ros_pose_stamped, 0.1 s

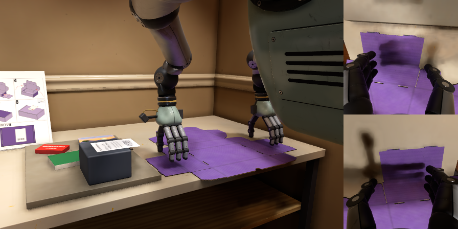R 664 -411 29, -7 -6 -100, -100 -7 7, 109, tips 0 -64 145, 23 63 147, 0 63 147, -23 63 147. L 634 9 33, -12 -1 -99, 99 6 -12, 109, tips 0 64 145, 23 -63 146, 0 -63 146, -23 -63 146. Base. Camera -108 340 321, 89 -41 -20, -41 -91 2
right_pose: {position: {x: 0.6635, y: -0.4105, z: 0.0295}, orientation: {x: 0.730, y: -0.681, z: -0.003, w: 0.047}}
right_gripper: {position: 0.1092}
right_thumb: {thumb_x: 0.0000, thumb_y: -0.0642, thumb_z: 0.1450}
right_index: {index_x: 0.0230, index_y: 0.0627, index_z: 0.1466}
right_middle: {middle_x: 0.0000, middle_y: 0.0627, middle_z: 0.1466}
right_ring: {ring_x: -0.0230, ring_y: 0.0627, ring_z: 0.1466}
left_pose: {position: {x: 0.6341, y: 0.0089, z: 0.0329}, orientation: {x: -0.684, y: -0.727, z: 0.042, w: 0.040}}
left_gripper: {position: 0.1095}
left_thumb: {thumb_x: 0.0000, thumb_y: 0.0645, thumb_z: 0.1452}
left_index: {index_x: 0.0230, index_y: -0.0627, index_z: 0.1464}
left_middle: {middle_x: 0.0000, middle_y: -0.0627, middle_z: 0.1464}
left_ring: {ring_x: -0.0230, ring_y: -0.0627, ring_z: 0.1464}
base: {forward: 0.0000, left: 0.0000, turn_left: 0.000}

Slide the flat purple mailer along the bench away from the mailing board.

right_pose: {position: {x: 0.6618, y: -0.4093, z: 0.0208}, orientation: {x: 0.730, y: -0.681, z: -0.001, w: 0.045}}
right_gripper: {position: 0.1101}
right_thumb: {thumb_x: 0.0000, thumb_y: -0.0645, thumb_z: 0.1450}
right_index: {index_x: 0.0230, index_y: 0.0634, index_z: 0.1471}
right_middle: {middle_x: 0.0000, middle_y: 0.0634, middle_z: 0.1471}
right_ring: {ring_x: -0.0230, ring_y: 0.0634, ring_z: 0.1471}
left_pose: {position: {x: 0.6325, y: 0.0079, z: 0.0231}, orientation: {x: -0.684, y: -0.727, z: 0.041, w: 0.039}}
left_gripper: {position: 0.1099}
left_thumb: {thumb_x: 0.0000, thumb_y: 0.0649, thumb_z: 0.1451}
left_index: {index_x: 0.0230, index_y: -0.0629, index_z: 0.1467}
left_middle: {middle_x: 0.0000, middle_y: -0.0629, middle_z: 0.1467}
left_ring: {ring_x: -0.0230, ring_y: -0.0629, ring_z: 0.1467}
